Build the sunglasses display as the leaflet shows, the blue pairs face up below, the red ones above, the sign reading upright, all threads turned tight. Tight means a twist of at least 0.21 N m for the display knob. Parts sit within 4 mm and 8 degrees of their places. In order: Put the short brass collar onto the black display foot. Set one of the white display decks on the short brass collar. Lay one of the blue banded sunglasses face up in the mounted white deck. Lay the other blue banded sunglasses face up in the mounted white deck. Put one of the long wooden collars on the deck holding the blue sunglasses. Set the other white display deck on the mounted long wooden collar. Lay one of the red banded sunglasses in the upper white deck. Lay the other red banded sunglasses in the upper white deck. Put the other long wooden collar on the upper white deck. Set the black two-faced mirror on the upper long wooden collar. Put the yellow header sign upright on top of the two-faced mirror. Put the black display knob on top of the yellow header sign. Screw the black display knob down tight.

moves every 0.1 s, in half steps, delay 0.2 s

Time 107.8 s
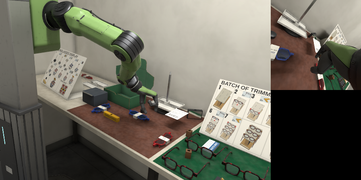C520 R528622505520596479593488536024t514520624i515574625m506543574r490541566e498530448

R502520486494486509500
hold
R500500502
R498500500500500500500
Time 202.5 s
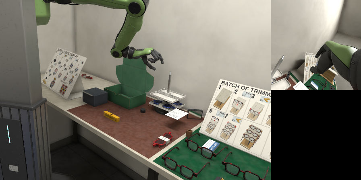C520 R535568536571570492568429481024t515520624i515574625m506544574r490540566e502495504

B498500506
B494500516
B490500528
R497498501 B486500540
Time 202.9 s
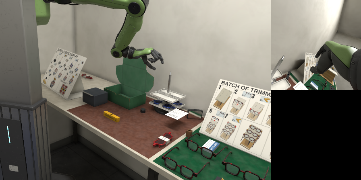C520 R535568537571570492568429481024t515520624i515574625m506544574r490540566e502495505

B482499549
R499498502 B479499558
B477499564
B475498570
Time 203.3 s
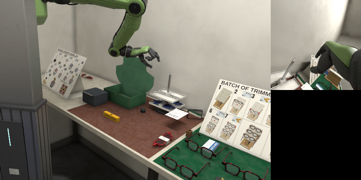C520 R529568551571570502570429491024t515520624i515574625m506544574r490540566e501495517

B473498575
B472498576
R497500500 B472498576
B473498575
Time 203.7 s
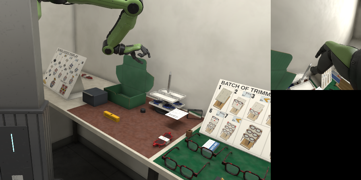C520 R518568570570570515571429504024t515520624i515574625m506544574r490540566e497495529

R500500500 B474498572
B476498567
B478498561
B481499552
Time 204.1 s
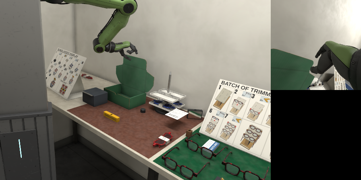C520 R500568590564570531568429520024t515520624i515574625m506544574r490540566e489495545

B484499543
B487499533
R500502500 B491499523
R502502499 B496499511
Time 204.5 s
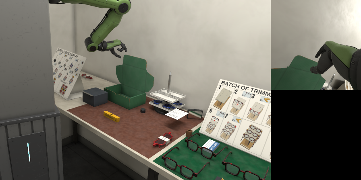C520 R484568601558570541563429531024t515520624i515574625m506544574r490540566e481495555

B502500503
R500500500 B510500500
B519500500
B527500501
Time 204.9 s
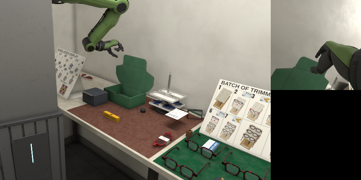C520 R480568603556570543562429534024t515520624i515574625m506544574r490540566e479495557

B536500502
B544500502
B550500502
B555500501
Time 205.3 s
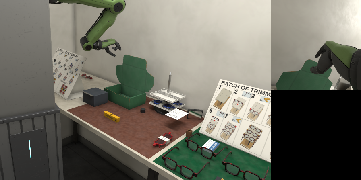C520 R473568614557570543562429534024t515520624i515574625m506544574r490540566e470495571

B561500501
B565500500
B567500500
B568500500
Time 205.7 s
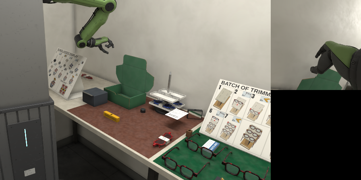C520 R461568632556570543562429534024t515520624i515574625m506544574r490540566e459495587

B568500500
B567500499
B564500499
B561500499
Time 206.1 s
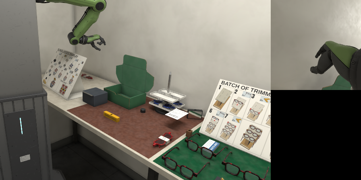C520 R444568657557570543562429534024t515520624i515574625m506544574r490540566e442495612

B556500500
B550500500
B544500500
B536500500
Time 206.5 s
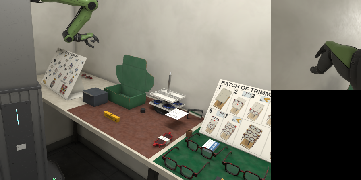C520 R427568682557570543562429534024t515520624i515574625m506544574r490540566e424495638

B527500500
B519500500
B510500499
hold
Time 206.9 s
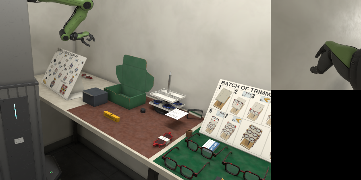C520 R419568694557570543562429534024t515520624i515574625m506544574r490540566e418495647

hold
R504524501494496508500t500495500i500504500 B500500500
R503550512489492518500t500488500i500511500
R503570516483490526500
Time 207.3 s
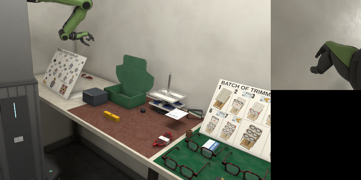C520 R418569695556571543563430534024t515520624i515575625m506544574r490540566e417495649

R500580513480488531500
R499582504479486533500
R496580501479484535500
R493576498479484535500
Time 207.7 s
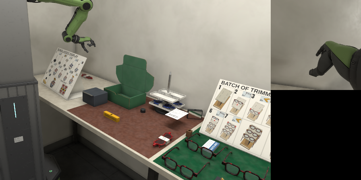C520 R418583698540584537570446546040t515509624i515585625m506544574r490540566e418497647

R490568495480486533500
R489554493483490528500
R491540492488492522500
R494522495494494514500
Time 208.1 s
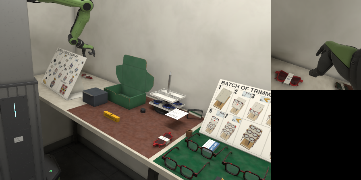C520 R416599697513596526575473561041t515508624i515585625m506544574r490540566e419498645

R498506499
hold
R498500501500500500500
hold
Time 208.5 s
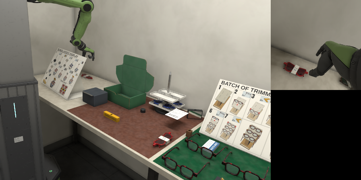C520 R415605696502598521575485565041t515508624i515585625m506544574r490540566e420499643

hold
R499508498e500508500
R500522500e500524500
R498538501e503542491
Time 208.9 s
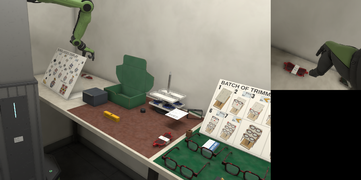C520 R415605696502598521575485565041t515508624i515585625m506544574r490540566e420499643

R500550500e507564475
R502554499e509572468
R500546500e502554487
R498540499e501540502
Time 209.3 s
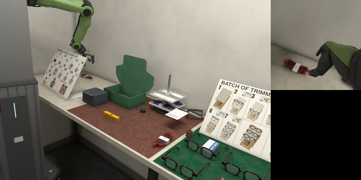C520 R415615696502598521575485565041t515508624i515585625m506544574r490540566e421512638

R498538501e500536506
R500540500e501540502
R500540500e500540500
R499534498e496526516
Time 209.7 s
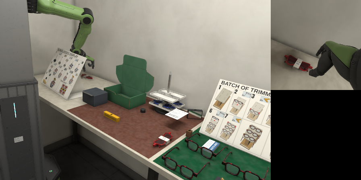C520 R414624696502598521575485565041t515508624i515585625m506544574r490540566e421521638

R499520498e488500537
Re491492528
hold
hold
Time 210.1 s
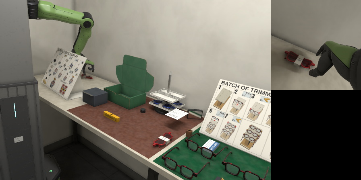C520 R415630696502598521575485565041t515508624i515585625m506544574r490540566e420524642

hold
hold
R501508510498498509500
R501516518497496518500
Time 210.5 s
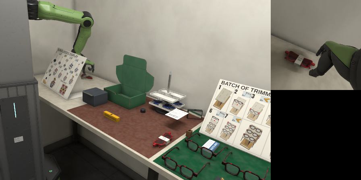C520 R415630696502598521575485565041t515508624i515585625m506544574r490540566e420524643

R502522522497494526500
R502526520498494528500
R499530519502494522500
R496536516506496515500
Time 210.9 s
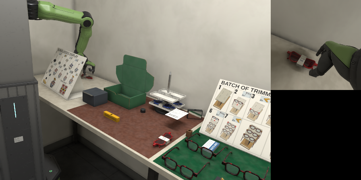C520 R414633699489598519574495567041t515508624i515585625m506544574r490540566e420524642

R495532510506500507500
R493524506505500503500
R495514506
R499504502
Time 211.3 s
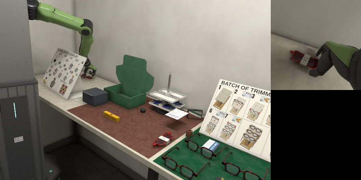C520 R413640702477595522572502569041t515508624i515585625m506544574r490540566e421539629

hold
hold
Rt500506500i500495500
Rt500507500i500494500
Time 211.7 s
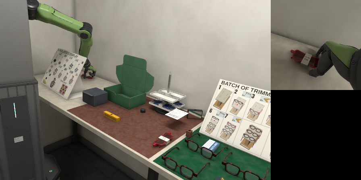C520 R413642702477595522572502569041t515508624i515585625m506544574r490540566e421540629

hold
Rt500504500i500495500
Rt500503500i500495500
Rt500503500i500495500
